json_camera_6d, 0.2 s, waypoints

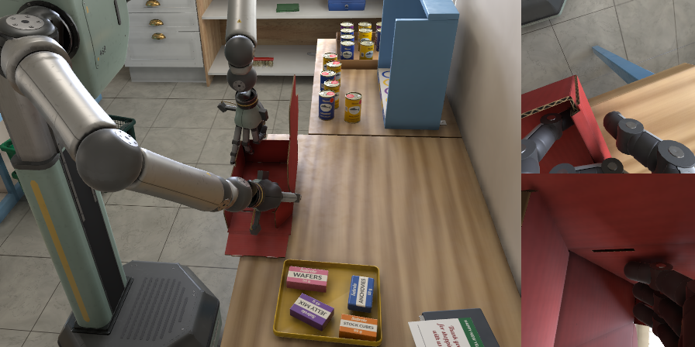R 58 56 1299, 49 5 87, -86 -9 49, 49, tips 0 -37 145, 23 23 142, 0 30 147, -23 30 147. L -12 -94 1467, 15 66 73, 45 -71 54, 21, tips 0 5 143, 23 -98 133, 0 -33 150, -23 22 97. Base. Camera 1642, -5 -81 -58
{"right": {"position": [0.058, 0.056, 1.299], "rotation": [-0.102, 0.995, 0.004, -0.864, -0.090, 0.495], "gripper": 0.049, "thumb": [0.000, -0.037, 0.145], "index": [0.023, 0.023, 0.142], "middle": [0.000, 0.030, 0.147], "ring": [-0.023, 0.030, 0.147]}, "left": {"position": [-0.012, -0.094, 1.467], "rotation": [-0.878, -0.249, 0.409, 0.453, -0.707, 0.543], "gripper": 0.021, "thumb": [0.000, 0.005, 0.143], "index": [0.023, -0.098, 0.133], "middle": [0.000, -0.033, 0.150], "ring": [-0.023, 0.022, 0.097]}, "base": [0.000, 0.000, 0.000]}

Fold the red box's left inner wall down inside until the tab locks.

{"right": {"position": [0.057, 0.072, 1.305], "rotation": [-0.117, 0.993, -0.011, -0.863, -0.096, 0.496], "gripper": 0.047, "thumb": [0.000, -0.035, 0.144], "index": [0.023, 0.030, 0.146], "middle": [0.000, 0.030, 0.147], "ring": [-0.023, 0.030, 0.147]}, "left": {"position": [-0.005, -0.094, 1.469], "rotation": [-0.879, -0.248, 0.408, 0.451, -0.710, 0.540], "gripper": 0.005, "thumb": [0.000, 0.006, 0.143], "index": [0.023, -0.100, 0.132], "middle": [0.000, -0.027, 0.149], "ring": [-0.023, 0.021, 0.097]}, "base": [0.000, 0.000, -0.001]}
